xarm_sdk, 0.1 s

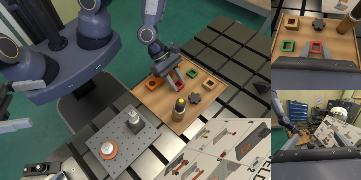R 373 -175 285, 55 83 -7, 81 -52 27, 110. L 482 224 27, 71 0 -71, 0 -100 0, 33. Camera 691 -108 625, -44 29 -85, 67 74 -10
right.set_servo_cartesian([372.9, -175.0, 285.4, 104.9, -74.0, 131.9])
right.set_gripper_position(850)
left.set_servo_cartesian([481.8, 224.2, 27.0, 179.9, -44.9, 0.2])
left.set_gripper_position(256)

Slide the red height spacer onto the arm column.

right.set_servo_cartesian([373.1, -175.0, 285.3, 104.7, -73.9, 132.0])
left.set_servo_cartesian([481.1, 221.7, 42.2, 179.8, -44.8, -3.8])
left.set_gripper_position(0)
